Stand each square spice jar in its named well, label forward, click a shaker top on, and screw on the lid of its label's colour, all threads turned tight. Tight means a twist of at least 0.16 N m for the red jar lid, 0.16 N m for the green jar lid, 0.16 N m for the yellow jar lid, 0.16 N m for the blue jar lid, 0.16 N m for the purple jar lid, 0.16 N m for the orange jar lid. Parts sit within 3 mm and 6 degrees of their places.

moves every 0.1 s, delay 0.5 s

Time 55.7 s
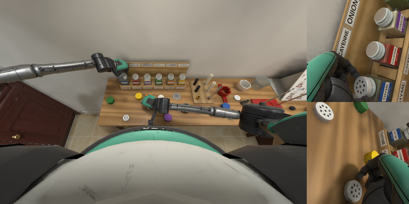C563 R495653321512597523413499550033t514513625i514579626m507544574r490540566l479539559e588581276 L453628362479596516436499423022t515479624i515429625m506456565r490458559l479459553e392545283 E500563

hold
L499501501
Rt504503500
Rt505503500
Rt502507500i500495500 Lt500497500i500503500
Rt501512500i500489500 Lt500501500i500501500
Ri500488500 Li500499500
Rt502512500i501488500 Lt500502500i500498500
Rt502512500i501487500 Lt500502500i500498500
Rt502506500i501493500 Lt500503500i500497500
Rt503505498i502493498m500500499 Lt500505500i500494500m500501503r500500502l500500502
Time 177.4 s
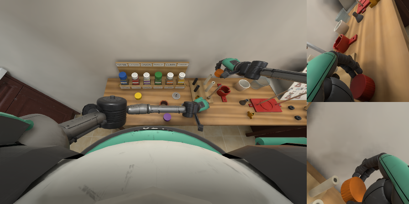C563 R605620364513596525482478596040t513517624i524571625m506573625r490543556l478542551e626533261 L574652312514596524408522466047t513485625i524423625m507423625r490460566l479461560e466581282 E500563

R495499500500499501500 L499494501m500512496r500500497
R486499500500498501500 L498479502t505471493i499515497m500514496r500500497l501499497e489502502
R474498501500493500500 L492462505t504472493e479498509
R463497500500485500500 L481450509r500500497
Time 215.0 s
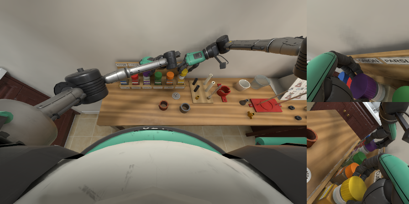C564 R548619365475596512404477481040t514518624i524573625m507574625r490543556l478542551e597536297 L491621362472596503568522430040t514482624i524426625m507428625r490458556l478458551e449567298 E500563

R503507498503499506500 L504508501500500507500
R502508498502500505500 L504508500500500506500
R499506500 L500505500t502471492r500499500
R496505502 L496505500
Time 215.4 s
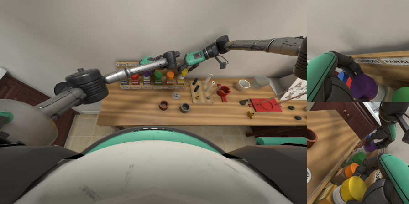C564 R548619365475596512404478481040t514518624i524573625m507574625r490543556l478542551e597536297 L491621362472596504568522430040t514482624i524426625m507428625r490458556l478458551e449567298 E500563

R495504503t504530492 L494505500
R496503503498500496500 L495504500500500496500
R497503502496500493500 L496503500500500492500
R497503501495500492500 L497504500500500490500
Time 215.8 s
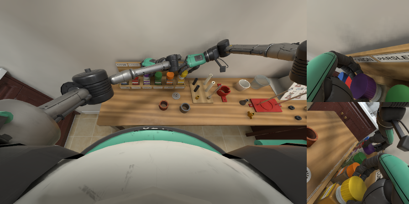C564 R549622365470594515406473480040t514518624i524573625m507574625r490543556l478542551e597540297 L491624362465594504566527430040t513482624i524426625m507428625r490458556l478458551e454567297 E500563

R499503501495500493500 L497504500500500491500
R499502501497500495500 L499502500500500494500
R500501500
hold
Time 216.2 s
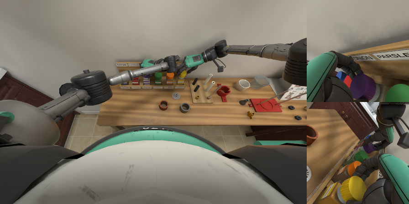C564 R548624365473595513405475481040t514518624i524573625m507574625r490543556l478542551e595541298 L490625362469595504567525430040t512482624i524427625m507427625r490457556l478458551e453568297 E500563

hold
hold
hold
R499499500 L498499499
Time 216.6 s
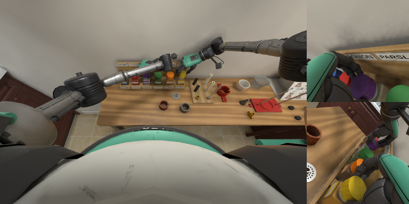C564 R548625365481598507403482482040t514518624i524573625m507574625r490543556l478542551e591539300 L490626362479598504570517430040t512482624i524427625m507427625r490457556l478458551e447569296 E500563

R499499499
hold
hold
hold
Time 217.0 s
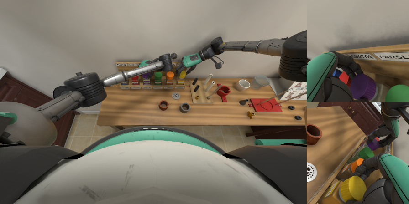C564 R548625365481598508403482482040t514518624i524573625m507574625r490543556l478542551e591539300 L490627362479598504570518430040t512482624i524427625m507427625r490457556l478458551e447569296 E500563

R500502500 L500503500
R500505500 L500507500t505471492
R499506500 L500507500
R500505500500502500500 L500504500500503501500
R500505498501516501500 L500503500500516502500
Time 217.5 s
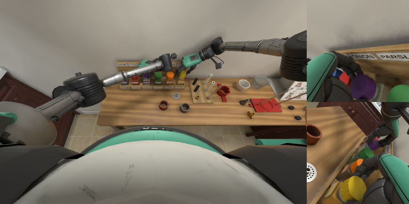C564 R547625365481598508403482482040t514518624i524573625m507574625r490543556l478542551e592539300 L489626362479598504570518430040t512482624i524427625m507427625r490457556l478458551e446570296 E500563

R501505498503531501500 L500503499500531503500e464498500
R500505497504544501500 L500503499500543504500
R499504497504551500500 L499503499500550504500
R497504498503555500500 L498503499500554503500e438483493
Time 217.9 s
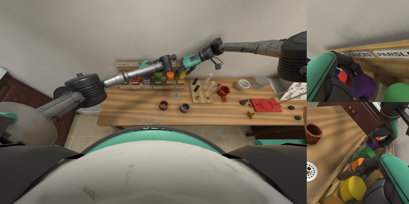C563 R547626366481598508403483482040t514518624i524573625m507574625r490543556l478542551e591540300 L490628362479598504570517430039t512481624i525427625m507428625r490457556l478458551e447570296 E500563

R497503500502557500500 L498503500500557502500
R497503501501557500500e500504499 L497503500499558501500e446471490
R498503501500556499500e496520502 L497503500499557500500
R500503499499547499500 L498503500499548500500
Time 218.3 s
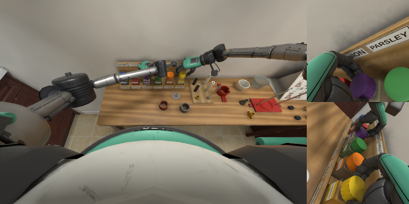C563 R548626366486597520405481525040t514518624i524573625m507574625r490543556l478542551e606533291 L490628362479597513532520407039t513481624i525426625m506427625r490457556l478458551e430568296 E500563

R501503500500537499500 L498503500500537499500e487468506
R501503500500531499500 L499503499500531499500
R501503501500529500500 L501503499499530499500
R500503501499528500500 L501503500500528500500
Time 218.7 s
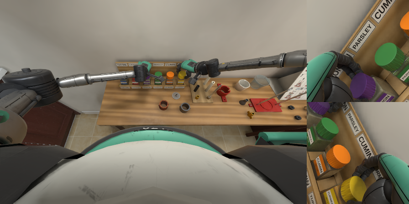C563 R548626366505596526450479584040t513518624i524573625m507574625r490543556l478542551e608534290 L490628362492597525457519412039t513481624i525426625m506427625r490457556l478458551e409557293 E500563

R500503501499526499500 L499502502500525500500
R501503501500525499500e476509514 L499501503500525500500e542461521
R501502501500525499500 L499500503500525500500e533482513
R501502502500527499500 L500500501500527500500e524499508
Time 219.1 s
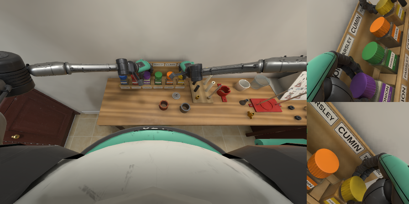C563 R548626365516596521493480598040t513519624i524573625m507574626r490543556l478542551e603538293 L490628362505596526422520441039t513481624i525426625m506427625r490457556l478458551e406547295 E500563

R502502503500532499500 L501500501500532500500e522513507
R502502502500531499500 L501501501499531501500
R502502501500519499500t506530491m499487496 L501501500499519501500e514514504
hold
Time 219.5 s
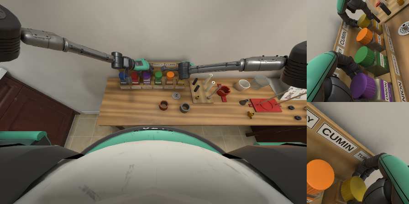C564 R548626365522597513533480592040t513518624i524573625m507574625r490543556l478542551e592543299 L490629362515596522405520477039t512481624i525426625m506427625r490457556l478458551e422525306 E500563

hold
R502502500500501500500
hold
hold
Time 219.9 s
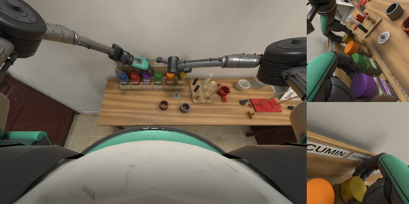C563 R548626365525597504563480575040t513518624i524573625m507574625r490543556l478542551e584547302 L490629362522596515403520513039t513481624i525426625m506427625r490457556l478458551e429529308 E500563

R502502501500500499500t502518496i499491498m500492498 Lt503482497i498509499m500509498
Rt500503500i500498500m500499500 Lt500497500i500502500m500502500
Rt500499500i500501500m500501500 Lt500501500i500499500m500499500
Rt500499500i500502500m500502500 Lt500501500i500498500m500498500
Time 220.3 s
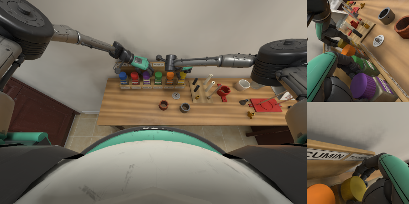C563 R548626365525597502568481571040t515518624i524573625m506574626r490543556l478542551e582548303 L490629362522597514404519518039t513481624i525426625m506427625r490457556l478458551e430530308 E500563

Rt500499500i500503500m500502500 Lt500501500i500498500
Rt501499500i500503500m500503500 Lt500502500i500497500m500497500
Rt501496500i500506500m500506500r500498502l500499502 Lt501505500i500494500m500494500r500501502l500501502
Rr500499503l500499503 Lt503505500i500496500r500503504l500501503
Rr500498507l501498506 Lt503502500i499497500r500502506l501502506
Rt501500500r500500505l501499504 Lr500500504l500501503
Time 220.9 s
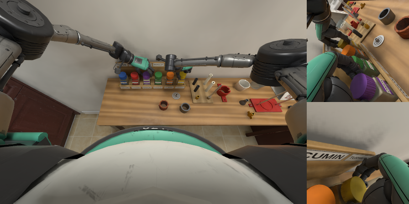C564 R548627365526597502568480571045t514515624i524575625m506575626r490543556l478542551e582548303 L490629361522597513404520518044t512484624i525425626m506425626r490457556l478458551e430530308 E500563

R499499499500495499500m501500500r500499503 L499499500500495499500t500499500r500500503l501502503
R498497498501483498500t500501501r500500502l500500502 L497498499501483498500t500499500r500500502l501501503e470498491
R498496497503470497500r500500502 L497497498502469498500r500500502l501501503
R499497495505458497500t500501500r500500502 L499496497502458498500r500500502
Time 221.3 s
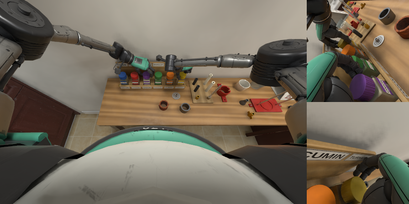C564 R548627365526597502568480571053t515512624i524580626m506580626r490542558l478541552e582548302 L490629361522597513404520518053t513488624i525420626m506420626r490458558l478459552e430530308 E500563

R500498494504452499500r500500502l501500502e544480479 L502498496501452498500r500500502l500500501
R502499495502449501500e545478474 L503500495500449499500l500500501e460551471
R503500497500449501500r500499501 L501501497501449499500e477560473
R503500499498447501500l500499501e538486468 L500499500503446498500
